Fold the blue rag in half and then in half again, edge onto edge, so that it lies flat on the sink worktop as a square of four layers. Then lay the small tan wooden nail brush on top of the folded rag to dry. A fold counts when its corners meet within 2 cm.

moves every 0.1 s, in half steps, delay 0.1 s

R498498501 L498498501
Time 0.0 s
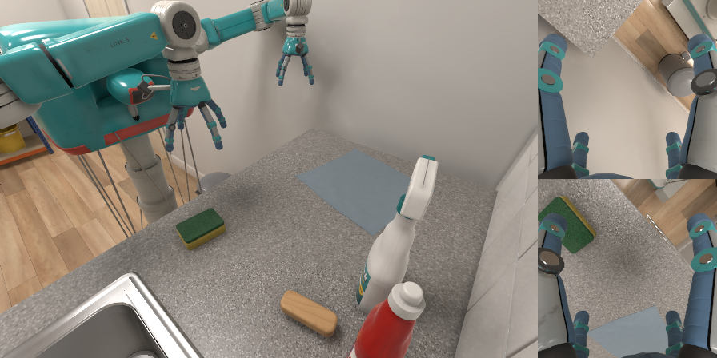C537 R459563377500600500566500575126t500427623i572500623m500572623r428500623e401524335 L521560477500600500434500425126t500573623i573500623m500427623r427500623e491519542

Li502500499r498500499
Li508500496r492500496
Li514500492r486500492
Li519500488r481500488
Li514500491r486500491
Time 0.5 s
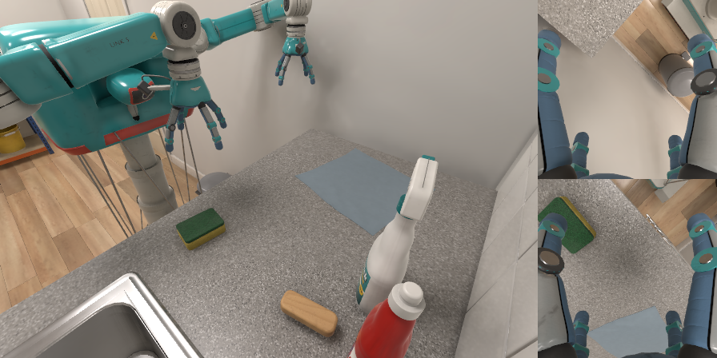C537 R459563377500600500566500575126t500427623i572500623m500572623r428500623e401524335 L521560477500600501434500425126t500573623i579500620m500427623r421500620e491519542

Li511500492r489500492
Li505500496r495500496
Li503500497r497500497
hold
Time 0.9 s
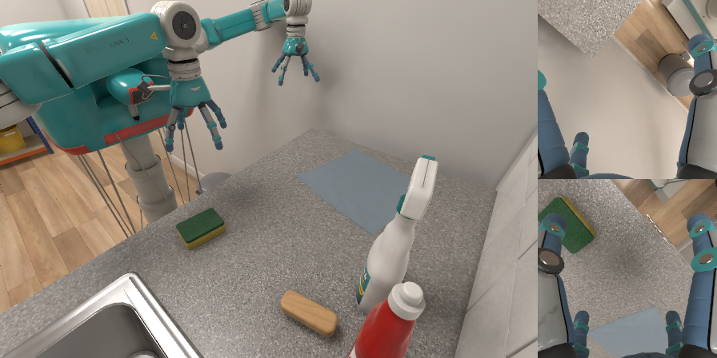C537 R459563377500600500566500575126t500427623i572500623m500572623r428500623e401524335 L521560477500600501434500425126t500573623i595500610m500427623r405500610e491519542

Ri502500499r498500499
Ri509500496r491500496
Ri512500494r488500494
Ri519500488r481500488 Li500500501r500500501
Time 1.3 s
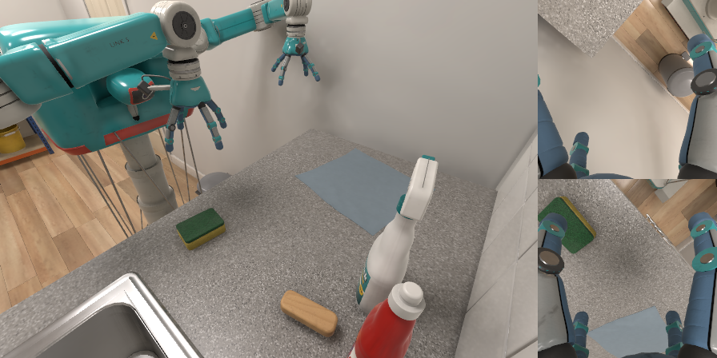C537 R459563377500600500566500575126t500427623i575500622m500572623r425500622e401524335 L521560477500600501434500425126t500573623i596500608m500427623r404500608e491519542

Ri515500490r485500490
Ri511500492r489500492 Li500500501r500500501
Ri506500495r494500495
hold
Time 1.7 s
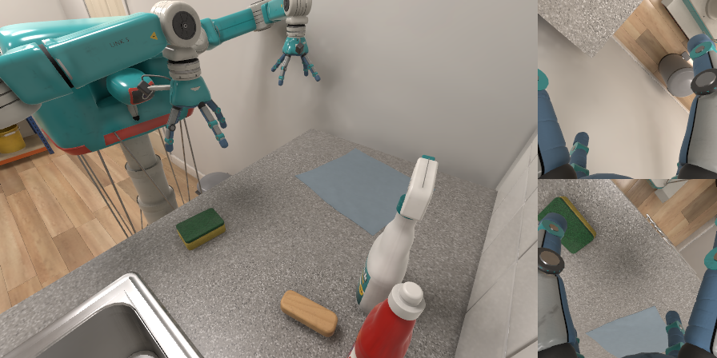C537 R459563377500600500566500575126t500427623i593500611m500572623r407500611e401524335 L521560477500600501434500425126t500573623i596500608m500427623r404500608e491519542

Rt500501500m500499500 Lt500499500m500501500r499500499
R497498499500504500500t500509500m500491500 L502502490500506500500t500491500m500509500
R494500497500510500500t500512500m500488500e492492493 L507508469500516500500t500488500m500512500
R489502492500518500500t500511500m500489500e486482487 L511516447500528500500t500489500m500511500
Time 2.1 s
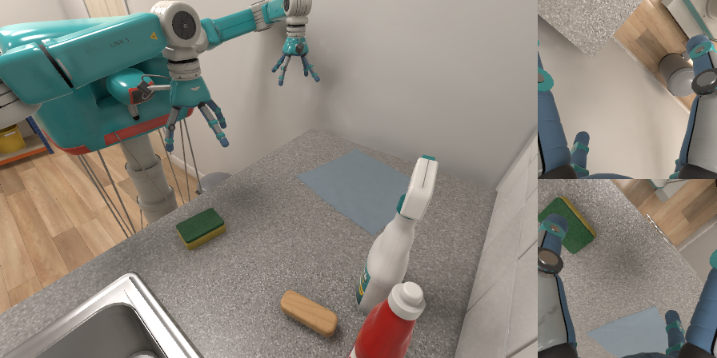C537 R459563377500600500567500574126t500430623i596500609m500569624r404500609e401524335 L521560476500600501433501426126t500570624i595500610m500430624r405500610e492520541

R485504488500524500500t500508499m500490499e485488483 L514522432500536500500t500492500m500511500e545544439
R481506485500528500500t500506500m500490500e485498483 L515526420500542500500t500494500m500511500e545522434
R478506484500530500500t500505500m500489500 L516526413499546498500t500495500m500511500e541514427
R478508484500534500500t500506500m500488500 L517532410497548499500t500495500m500511500e536524423
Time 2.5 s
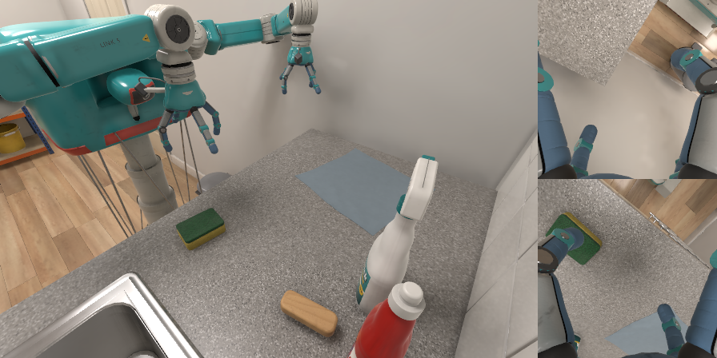C537 R456564374500600500578500562099t500443623i596500609m500555623r404500609e398522332 L525565462500600501416500445099t500557624i594500610m500445624r405500610e501529528

R479508482500536500500t500507500m500489500 L518534409498548501500t500494500m500511500e532522418
R477506482500536500500t500508500m500489500 L519534411500548500500t500492500m500511500e527520416
R475508482500538500500t500508500m500488500 L518536412499548498500t500492500m500512500
R475510482500540500500t500507500m500488500 L516538413497546499500t500492500m500512500
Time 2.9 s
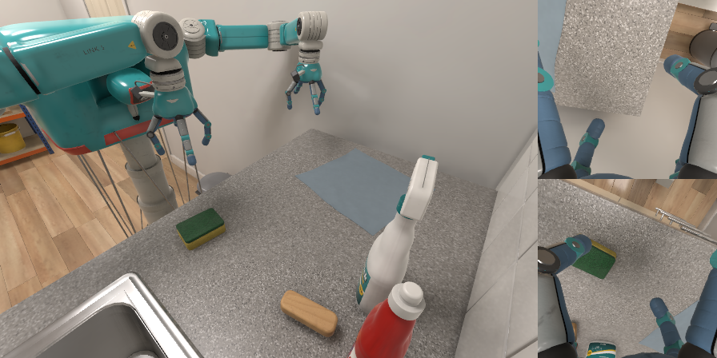C537 R452566370500600500592500539078t500451623i596500609m500542623r404500609e394523327 L529573443499600501402500479078t500550624i594500610m500458624r405500610e509534510

R475508482500542500500t500507500m500487500 L518538414497546499500t500493500m500507500
R471510479501544502500t500511500m500487500 L518542417499546498500t500489500m500506500
R470510477501548502500t500512500m500494500 L516542417499546498500t500488500i502500498m500504500
R469512475500550500500t500512500m500494500 L516544417497544499500t500498499m500504499
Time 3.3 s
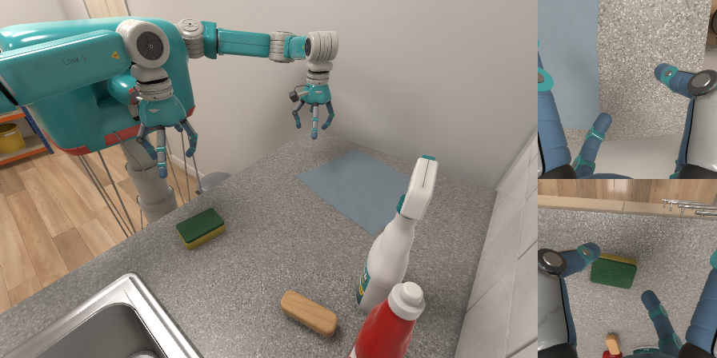C537 R446569365500600500600500508053t500461623i596500609m500528624r404500609e388525323 L533582424500600500401500514058t500539624i594500610m500468624r405500610e511540491

R467512475500554500500t500513500 L515548420497542499500t500491497i500500499m500515495r500500499
R466512473500556500500t500504498m500491497 L514550427500540500500t500495500i502500498m500501500r499500499
R465514471500558500500t500512494i496500503m500479490r504500503 L513550435499536498500t500491498i501500499m500509497r499500499
R468512474500552500500t500504499i500500501m500495498r500500501 L509546448499528498500t500499501i503500497m500494502r497500497
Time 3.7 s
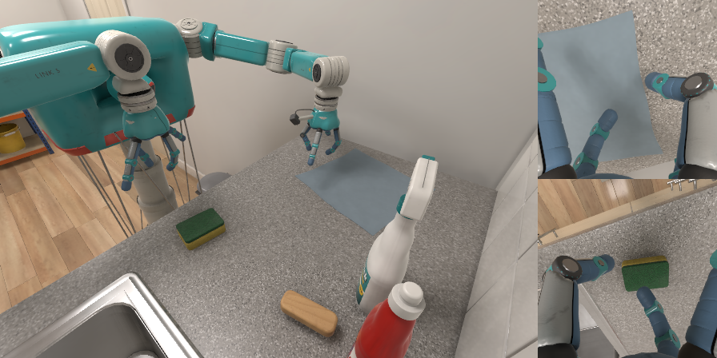C537 R439573359500600500593500463030t500475622i596500609m500519622r404500609e378527316 L538594404499600500412499547039t500529622i593500611m500476622r407500611e507544468

R472510481500544500500t500511497i497500502m500490495r503500502 L506538463499520498500t500501501
R479506486500534500500t500497503i502500498m500511505r498500498 L503526476500514500500
R484504490498524501500t500497503e482496491 L502518486500508500500r498500498
R491502496500514500500t500495503i502500498r498500498 L501510493499504498500
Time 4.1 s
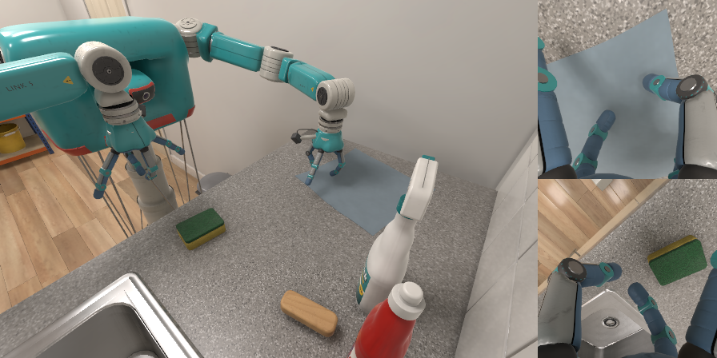C537 R433575354500600500578500437019t500482621i594500610m500514620r406500610e373528314 L539602397500600500419499559043t500529623i593500612m500472623r407500611e503546459

Lr498500498
R498496501 Lr498500498
Ri500500501r500500501 Lr498500498
Ri501500500m500501500r499500500 Lr496500496
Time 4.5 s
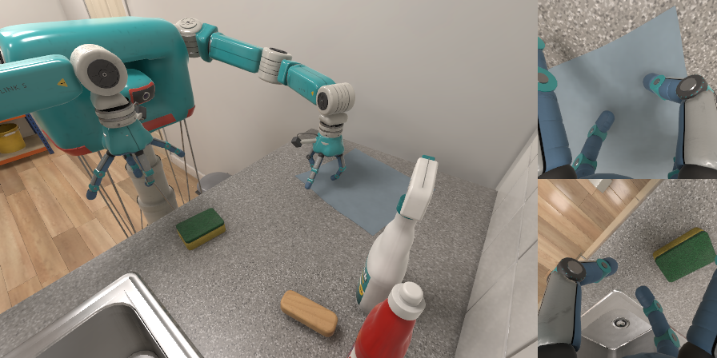C537 R433576354500600500575500434029t500479623i595500608m500521623r405500608e372528313 L540603396501600500420500560043t500529623i592500612m500472623r408500612e503546458

hold
hold
R497496504 L497494504
R497494504
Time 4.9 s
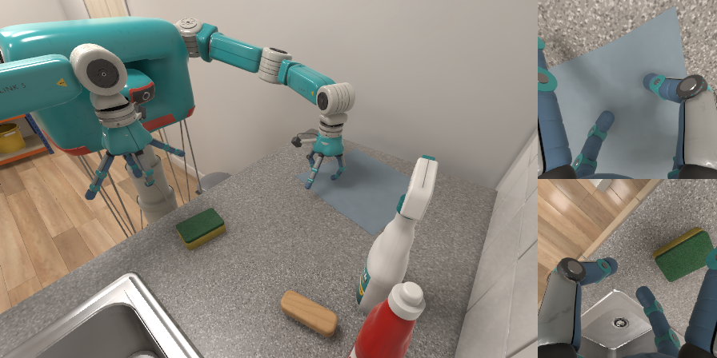C537 R433575354500600500575500434030t500478623i597500608m500522623r403500608e372528313 L540603396501600500420500560044t500529623i592500612m500472623r408500612e503546459

hold
hold
hold
L498500501
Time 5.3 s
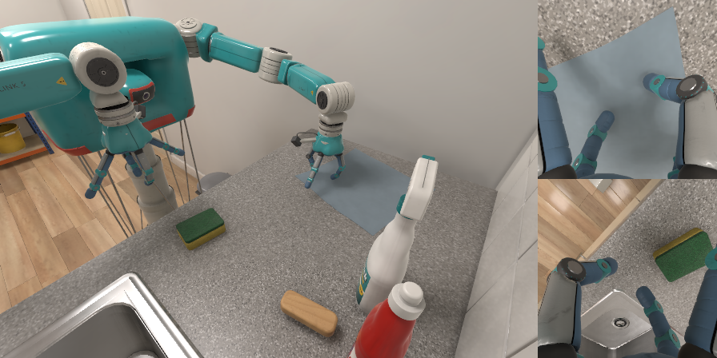C537 R433575354500600500575500434030t500478623i596500608m500522623r404500608e372528313 L540603396501600500420500560044t500529623i592500612m500472623r408500612e503546459

L498504501
L498508501
L498508501
L498508501
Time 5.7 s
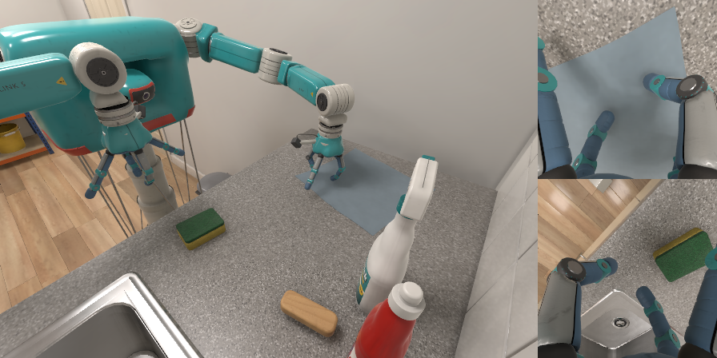C537 R433575354500600500575500434030t500478623i596500608m500522623r404500608e372528313 L540604396500600500420500560044t500529623i592500612m500472623r408500612e503547459

L498508501
L498508501
L498508501498500501500
L498508501
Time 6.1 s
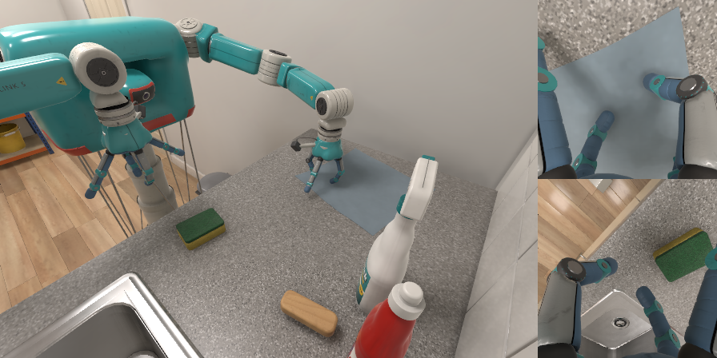C537 R433575354500600500575500434030t500478623i596500608m500522623r404500608e372528313 L540607396501600500420500560044t500529623i592500612m500472623r408500612e503548458

L498508501
L498508501
L498496501
Lm500499500
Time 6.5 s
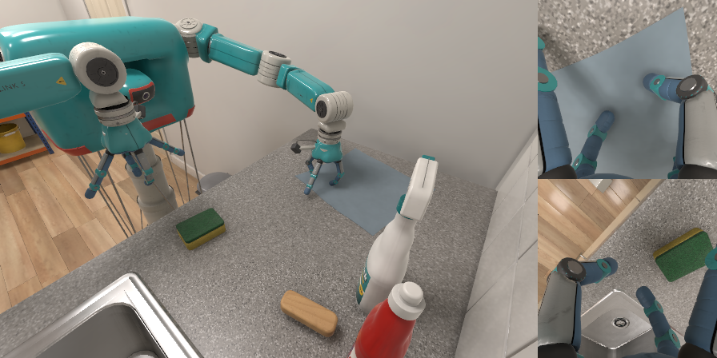C537 R432575354501600500575500434030t500478623i596500608m500522623r404500608e372528313 L540609396500600499420501560043t500529623i592500612m500472623r408500612e502549458

hold
hold
hold
hold
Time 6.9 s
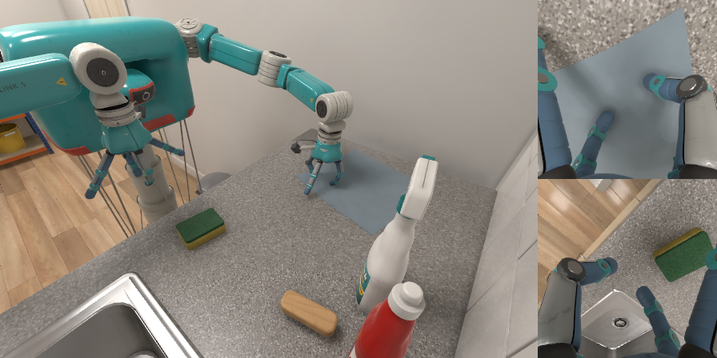C537 R433575354500600500575500434030t500478623i596500608m500522623r404500608e372528313 L539608396500600500420500560044t500529623i592500612m500472623r408500612e502549458

L499498503
L499500503
L496502502
L487502497
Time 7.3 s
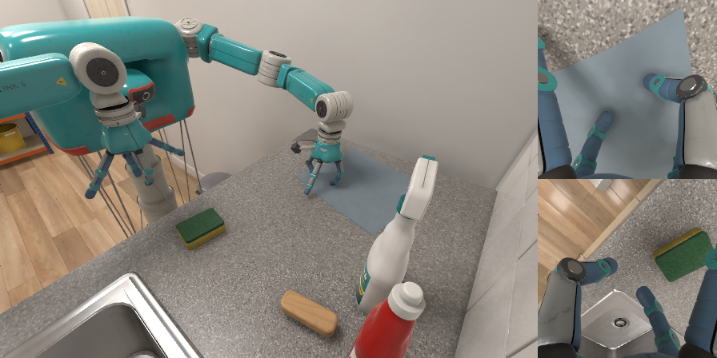C537 R433575354500600500575500434030t500478623i596500608m500522623r404500608e372528313 L540609396500600499420500560044t500529623i592500612m500471623r408500612e502549459

L475502495500498500500
L461502493500496500500t500501500
L448502491500494500500
L435502488501492502500t500502500
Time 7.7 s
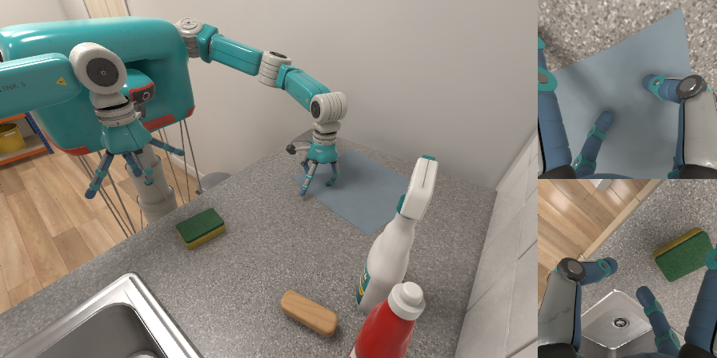C537 R433575354500600500575500434030t500478623i596500608m500522623r404500608e372528313 L535609395500600499419501559043t500528623i592500612m500471623r408500612e503549460

L428500488501490502500m500500501
L426502487500490500500
L426502487500492500500
L426502487501492502500
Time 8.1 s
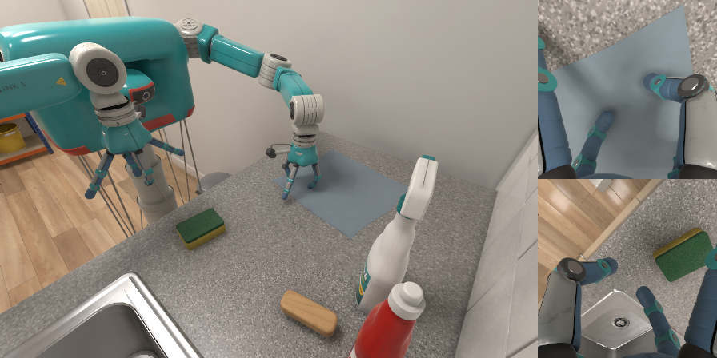C537 R433575354500600500575500434030t500478623i596500608m500522623r404500608e372528313 L521609392501600499415501553044t500529623i592500612m500471623r408500612e503552462

L423502486501492502500
L423502486503490501500t500500501
L423502486501490502500
L425502485501492502500
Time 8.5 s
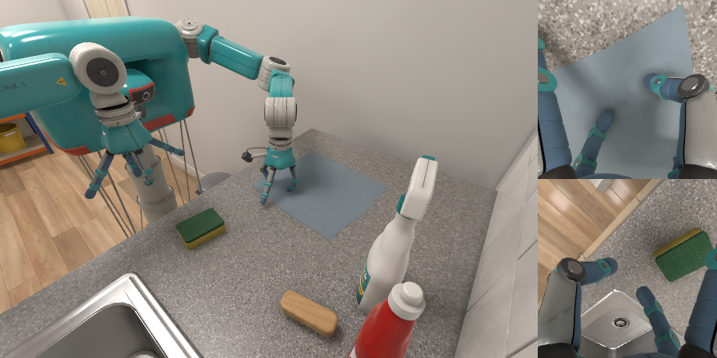C537 R433575354500600500575500434030t500478623i596500608m500522623r404500608e372528313 L506609388501600500412501548044t500529623i592500612m500471623r408500612e502554460

L427502486501492502500
L435502488501492502500t500501500
L445502490501494502500
L459502494501496502500
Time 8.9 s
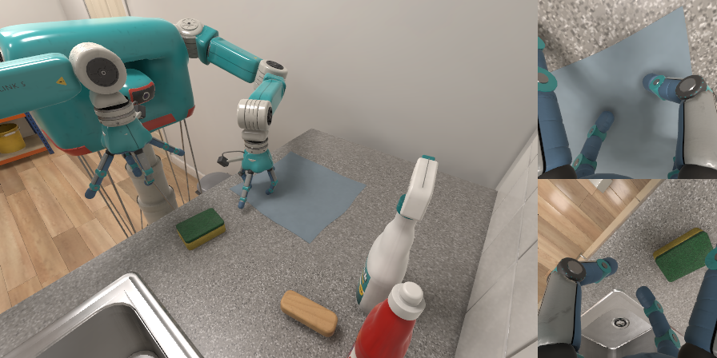C537 R433575354500600500575500434030t500478623i596500608m500522623r404500608e372528313 L490609385501600500409501541044t500528623i592500612m500471623r408500612e499556456

L471502497
L484502499
L491502500
hold
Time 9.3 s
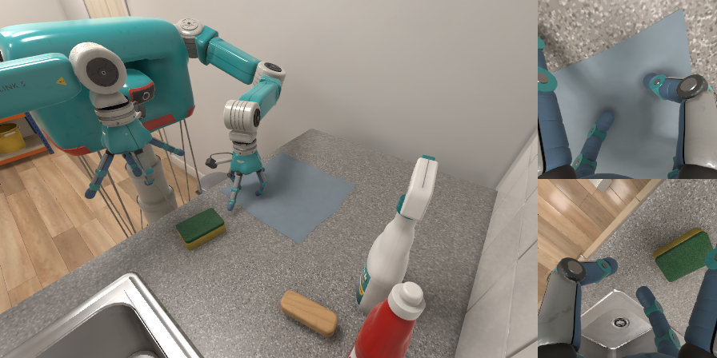C537 R433575354500600500575500434030t500478623i596500608m500522623r404500608e372528313 L485609384500600500408500540044t500529623i592500612m500471623r408500612e498556455

hold
R514506513 L497492504t500495500m500504500
R530514527 L499480507m500505500
R543520541 L506466512t500495500m500506500
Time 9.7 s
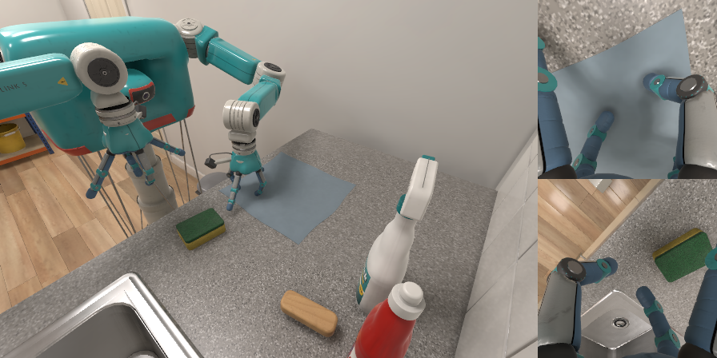C537 R434576355500600500575500434030t500478623i596500608m500522623r404500608e374528314 L485609384500600500408500540043t500528623i592500612m500472623r408500612e498556455

R553526549 L511460521500504500500t500494498m500509497r496500497
R561532556 L518460538500508500500t500484493i501500499m500523489r498500499
R564536559 L527464556500510500500t500496499i503500497m500506498r497500497
R560538555 L536474574500514500500t500492497i501500499m500511495r501500500
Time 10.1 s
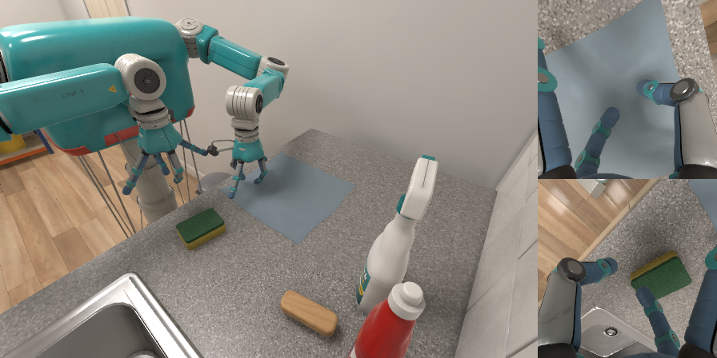C537 R445582365500600500575500434030t500478623i596500608m500522623r404500608e387532322 L487602388500600500410500543021t500518621i592500612m500484620r406500611e502553459

R552534548 L540484585500516500500t500508504i506500495m500489506r497500497
R543532541 L541492589500516500500r497500497
R540530538 L543496588500516500500i505500495r494500495
R536532535 L543504588502518499500i502500498e510496589
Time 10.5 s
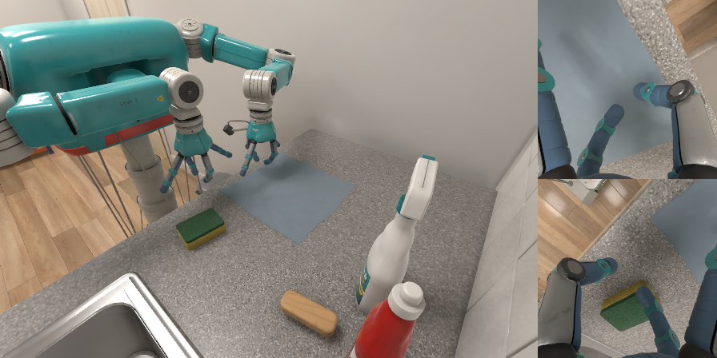C537 R457590375500600500575500434030t500478623i596500608m500522623r404500608e399537332 L496598406500600500415500553022t500519622i595500610m500483622r408500612e508550477

R535536534 L540508585502516499500r497500497
R531534529 L534512575500514500500i502500498m500499500
R524530524 L529516560500512500500r499500499
R517526516 L519516542500508500500r497500497
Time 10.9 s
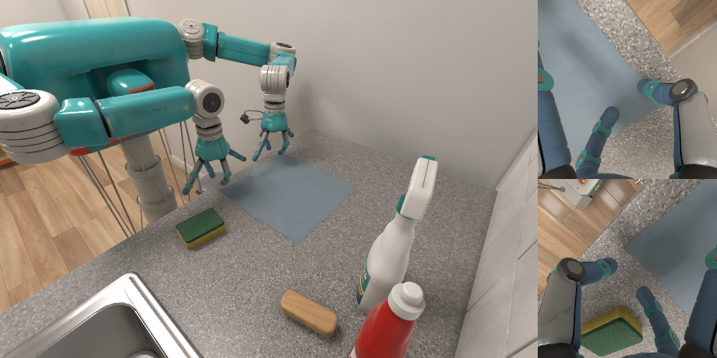C537 R465598382500600501575500434030t500478623i596500608m500522623r404500608e405541342 L505600424500600500422500563029t500522623i595500610m500479623r406500610e509548496

R510520511 L511512526500504500500r497500497
R505508506 L505506513r497500497
R501500502
hold
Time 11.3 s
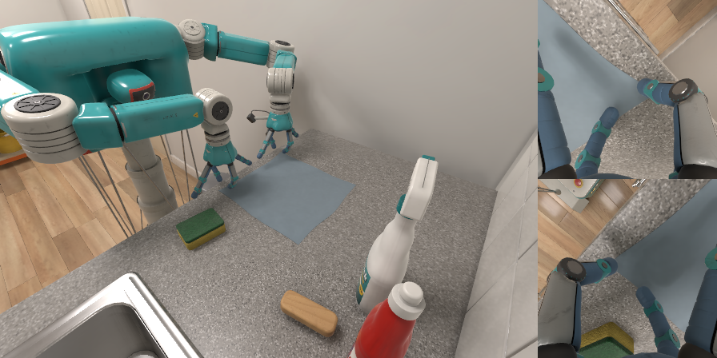C537 R468603385500600501575500434030t500478623i596500608m500522623r404500608e407544346 L508603430500600500425500566030t500522623i595500610m500479623r406500611e508548502

hold
hold
R498500501 L500500500
R500512504498500501500 L504510503500502500500
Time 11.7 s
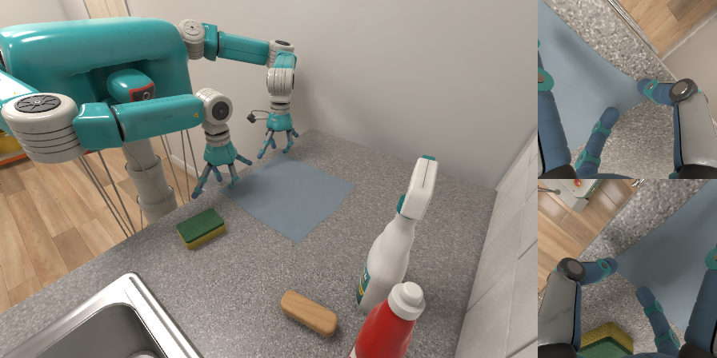C537 R468603385500600501575500434030t500478623i596500608m500522623r404500608e407544346 L508603430500600500425499566030t500522623i595500610m500479623r406500611e508548502

R501524506498502501500 L507522505
R499526507 L507524505500502500500
R497522504 L504520503
R498512501 L501512502
